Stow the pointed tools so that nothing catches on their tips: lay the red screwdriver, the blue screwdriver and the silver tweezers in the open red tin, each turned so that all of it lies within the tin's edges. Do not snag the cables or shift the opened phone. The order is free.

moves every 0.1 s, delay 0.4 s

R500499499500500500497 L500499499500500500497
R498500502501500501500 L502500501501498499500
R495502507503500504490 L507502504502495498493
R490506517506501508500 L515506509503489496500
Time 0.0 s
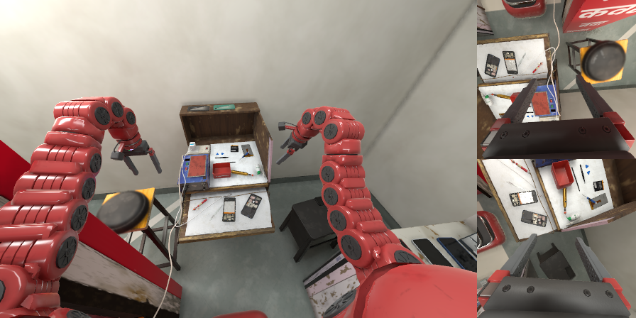C542 R544618386473591531534478592080e567579321 L406619359500600500401500489080e408557310

R484510528510501512491 L522510515505483493489
R476513540514502516500e493536508 L530512519506477489500
R471517548518502519490e491546508 L535513522506472485490
R467519552520503521500 L537510521505470481500e497521502
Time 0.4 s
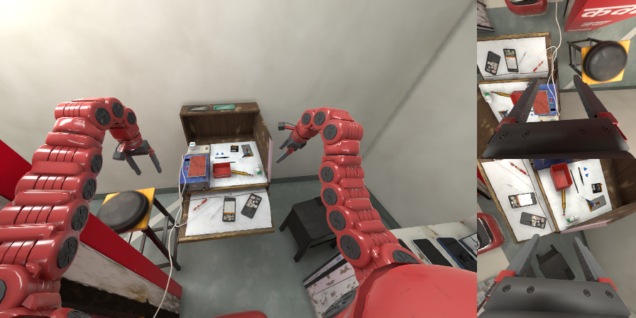C542 R542620389469589534535477591070e567581322 L408620360502600502402503483070e408558310

R466519553522504522489 L537508519503471478490
R465517552523506522500 L535505514501472475500
R463517550524507523491 L532505511500473474493
R464516547524509522500 L528506509499475474500e486525491
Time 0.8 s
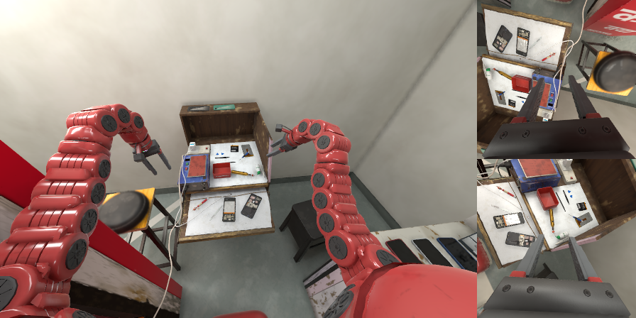C542 R533626405452572550542469585051e565595325 L420625368517598511414520453049e408565311

R466515542522511521500 L524508506498477475500
R470512538519514518495 L520508504497479477496
R474509531514515515500 L518507503497482480500
R476507526510515512500 L515506502497484483500
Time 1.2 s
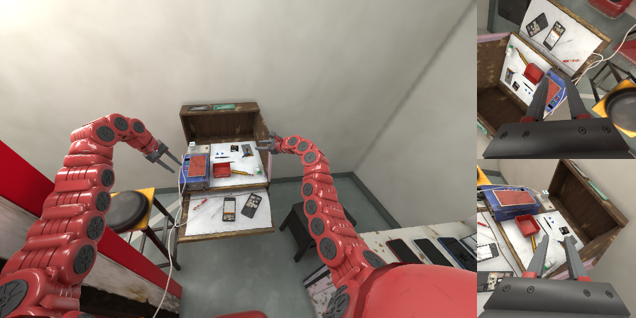C542 R519632424440540569557462572031e561611327 L432627374540589522445543428032e405575310

R477506522508514511500 L514507502497485485500
R479503517505514509500 L512506502497486487500
R481500513501513507500 L511506502497488488500
R484498510498513506500 L510505501497489490500
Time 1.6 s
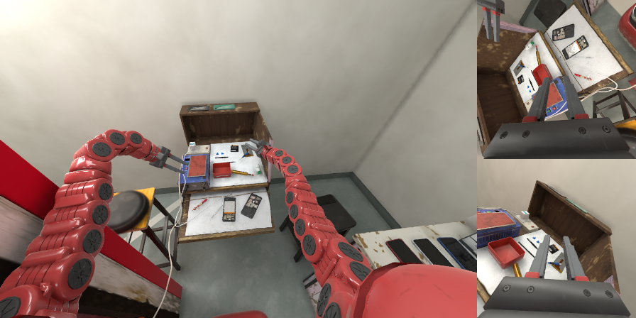C543 R509636437446515583575463555026e550624330 L439630375556577530476549416028e403585305

R483497508497512506500 L510504501497489491500e507518495
R483496507496511505500 L511503502498489491500e516528498
R485495505494511505500 L511504502497489491500e529538501
R486492503492511504500 L512506502497488491500e538540504
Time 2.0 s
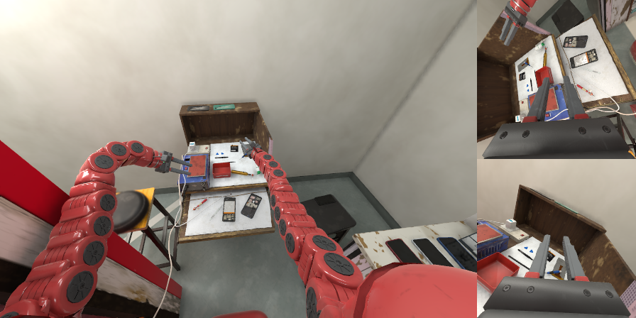C542 R502637443459508591586470542026e537627331 L443633376562569536498548412028e403591302

R486490499490510503500 L512508501495487491500e541536505
R486489497489509503500 L513509501495487491500e539529503
R486489496488509503500 L513509501495487492500e537522502
R486487494485509503500e483443511 L515509500494486492500e541519501
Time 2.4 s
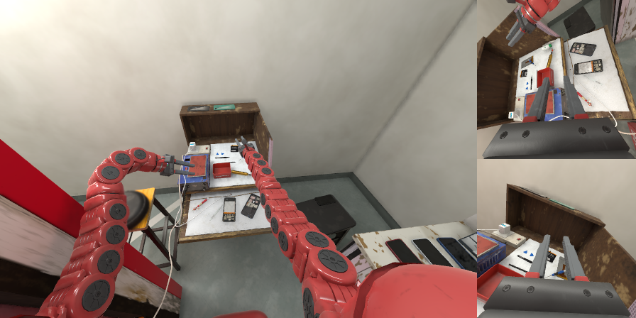C542 R496637446471511595592478531026e529622332 L446635378564563543516544412028e413603301

R486487491482508502500e480429513 L516509500494483491500
R488486488480508502500e474419512 L518510499493482491500
R491485487480507502500 L520509496492481491500
R493483488482507503500e463424510 L520509493491481491500e549516494
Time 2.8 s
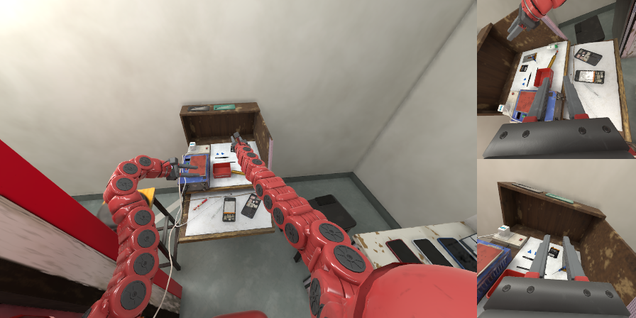C542 R490633445480524595596486523026e523606335 L450638378563559550536535414028e427612302

R492480487483506504500e465435507 L520510491491480491500e545519492
R490484487485505504500e473455504 L521509490490479492500e544520489
R490487487487504503500e481472502 L523508488490478492500e543518486
R492492489491502502500 L521505487491481493500e537514485
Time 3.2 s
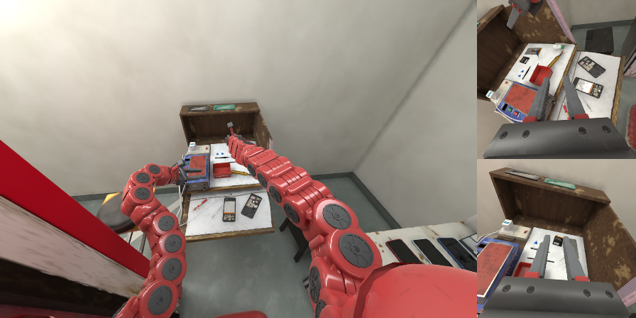C542 R487629442488545588598493517026e514579338 L456642377557557559559521422028e446618300

L517503489493486495500e527508489
R499499497498500500500 L510501493496492497500
hold
hold
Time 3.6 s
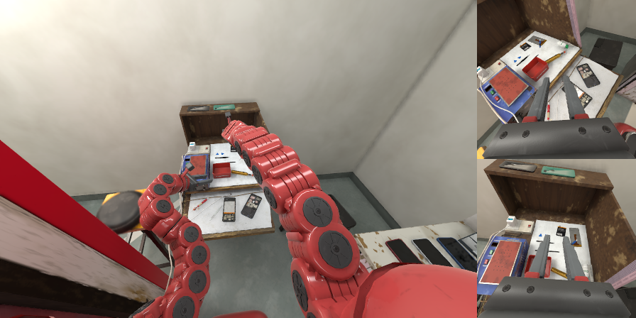C542 R483624438490559580599500513026e506565339 L464646373547559566579505439028e461624294

L501498500500500500500
R501499498
hold
hold
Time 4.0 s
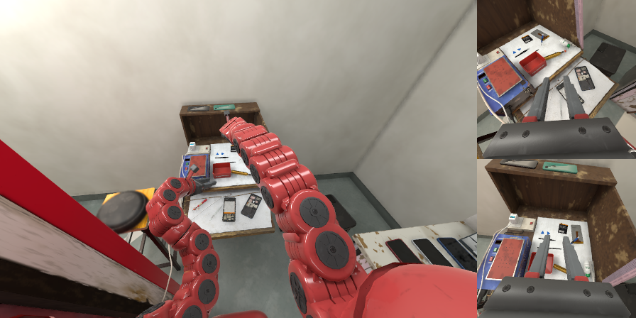C542 R483624438490560579599500513026e506565339 L466647372544560567584500445028e465625292

hold
L500498499
R500498497 L500497498
L501497498
hold
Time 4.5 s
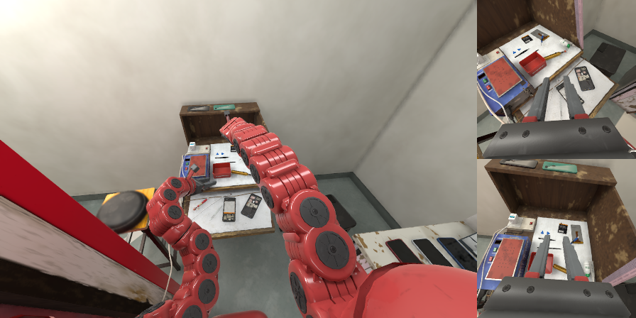C542 R483624438490560579599500513026e506564339 L466647372544560567584500445028e466625292

hold
hold
R500499498
R500502498 L500502499
R500506498e501513501 L500506499e499508501
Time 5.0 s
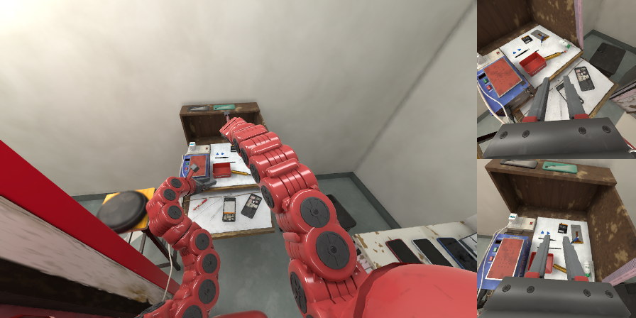C542 R483624438490560579599500513026e506564339 L466646372544560567584500445028e466625292

R500512498e501519501 L500512499e499514501
R501518498e501525501 L500518499e499520501
R501522499e501528502 L500522499e500524500
R501528499e501532502 L500527499e500528500
R500532498e500536502 L501531499e500531499
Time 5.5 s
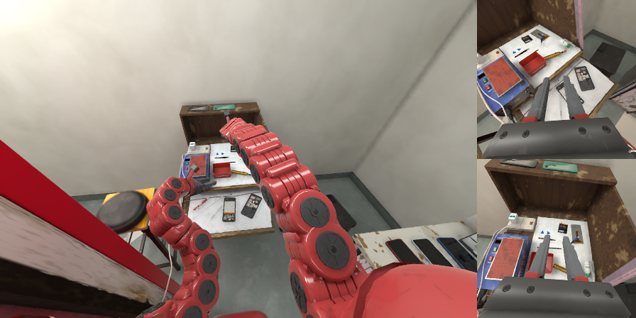C542 R483624438490560579599500513026e506565339 L466647372544560567584500445028e466626292

R500531498e500535502 L501531499e499530499
R501526498e501531502 L500526499e499527500
R501522498e500528501 L500522499e499524501
R501522498e500529501 L500522499e500525501
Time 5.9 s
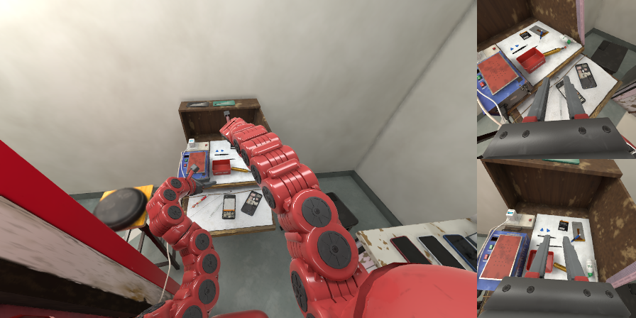C542 R483624438490560579599500513026e506566339 L466647372544560567584500445028e466627292

R500525498e500531501 L501526499e500527500
R500525499e500531501 L500525499e499527500
R500525499e500531501 L500525499e499527500
R500524498e500530501 L500524499e499526501
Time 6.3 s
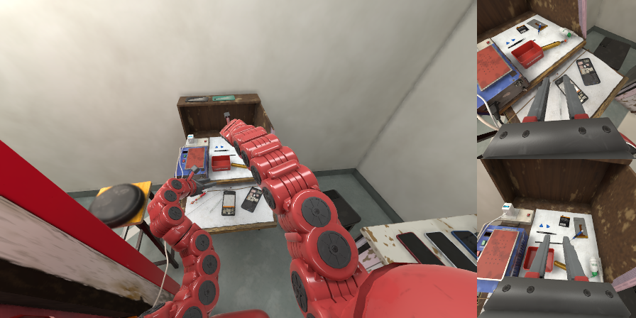C542 R483625438490560579599500513026e506567339 L466648372544560567584500445028e466627292

R500525498e500530501 L501525499e500527501
R500526498e500531501 L501526499e499528500
R500526499e500531502 L500525499e499527500
R501524499e500530501 L500524499e499526500
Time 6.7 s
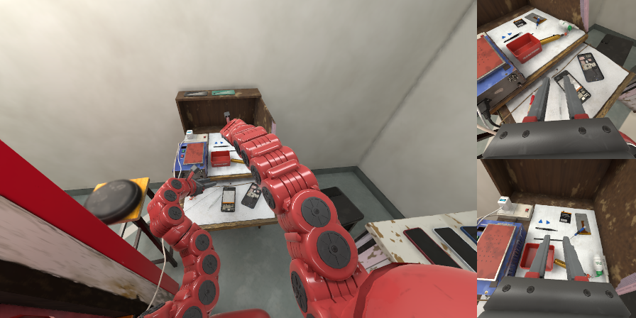C542 R483625438490560579599500513026e506567339 L466648372544560567584500445028e466627292

R501524498e500530501 L500524499e500525501
R500524498e500530501 L500524499e500526501
R500526498e500531501 L500526499e499527500
R500524499e500530501 L500525499e499526500
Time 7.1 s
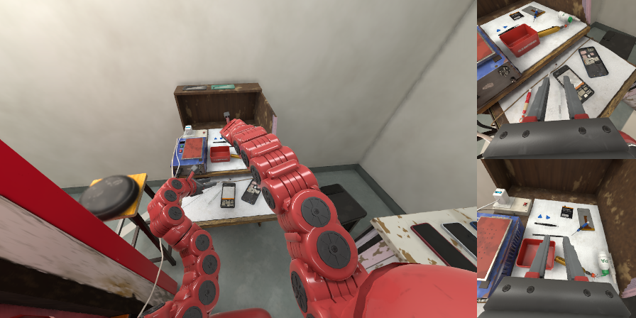C542 R483626438490560579599500513026e506567339 L466648372544560567584500445028e466627292

R500524499e500529501 L500524499e499526500
R501521499e500527501 L501521499e500524501
R500517498e500524500 L501517499e499522503
R500511498 L501511500e499516502
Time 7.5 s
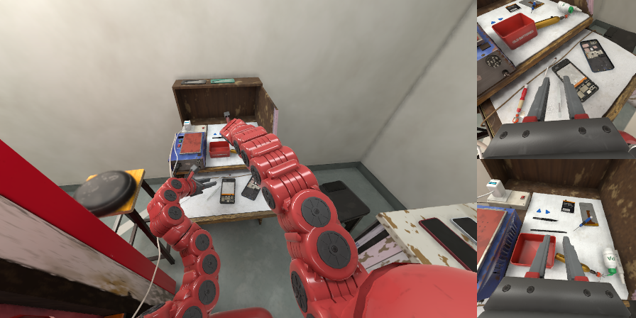C542 R483625438490560579599500513026e506567339 L466648372544560567584500445028e466627292

R500505498 L500505500e499508502
hold
hold
hold
